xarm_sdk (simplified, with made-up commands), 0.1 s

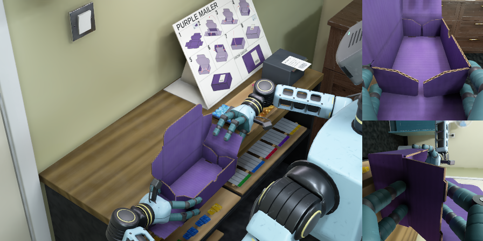R 465 -59 885, -10 97 -22, -2 22 97, 41, tips 19 -29 131, 19 28 131, -19 28 131, -19 -29 131. L 444 147 830, 9 -95 -30, -100 -9 0, 112, tips 18 61 131, 19 -67 130, -19 -66 131, -19 62 132. Base. Camera -275 907 1879, 54 -58 -61, -73 -69 1
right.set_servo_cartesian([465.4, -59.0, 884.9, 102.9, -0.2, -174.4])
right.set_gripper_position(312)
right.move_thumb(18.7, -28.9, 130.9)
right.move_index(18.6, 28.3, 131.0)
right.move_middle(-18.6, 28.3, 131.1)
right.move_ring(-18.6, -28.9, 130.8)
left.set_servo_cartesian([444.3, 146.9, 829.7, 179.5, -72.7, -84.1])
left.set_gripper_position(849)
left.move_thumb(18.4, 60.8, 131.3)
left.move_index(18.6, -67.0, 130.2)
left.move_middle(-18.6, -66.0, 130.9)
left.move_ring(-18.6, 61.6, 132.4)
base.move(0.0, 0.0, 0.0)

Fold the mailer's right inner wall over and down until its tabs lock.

right.set_servo_cartesian([468.6, -81.3, 904.6, 101.2, -0.4, -174.4])
right.set_gripper_position(338)
right.move_thumb(18.7, -30.5, 131.1)
right.move_index(18.6, 30.3, 131.0)
right.move_middle(-18.6, 30.5, 131.0)
right.move_ring(-18.6, -34.8, 131.5)
left.set_servo_cartesian([444.0, 144.6, 827.3, 178.5, -72.8, -83.4])
left.set_gripper_position(735)
left.move_thumb(18.1, 39.2, 135.0)
left.move_index(18.6, -32.0, 136.2)
left.move_middle(-18.6, -30.1, 136.1)
left.move_ring(-18.6, 29.2, 136.0)
